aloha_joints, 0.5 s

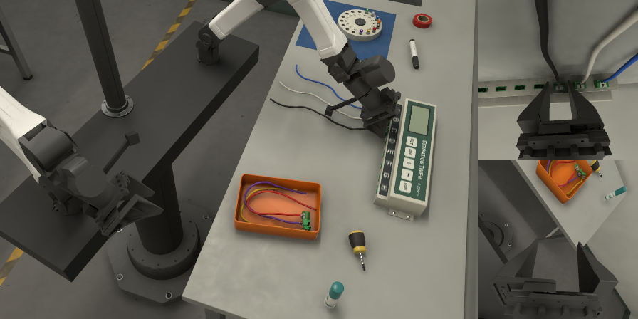R joints -7 -62 163 42 69 117, 258 -228 133, 60 28 -75, 75 -52 41, 75. L joints -1 40 99 -8 98 8, 608 329 23, 74 15 -66, -21 98 -2, 35. Camera 663 -585 966, -29 53 -80, 86 50 2
[-0.023, 0.695, 1.733, -0.134, 1.703, 0.139, 0.47, -0.130, -1.074, 2.841, 0.731, 1.206, 2.033, 1.00]

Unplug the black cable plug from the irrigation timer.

[-0.026, 0.698, 1.721, -0.121, 1.701, 0.138, 0.12, -0.130, -1.074, 2.841, 0.731, 1.206, 2.033, 1.00]
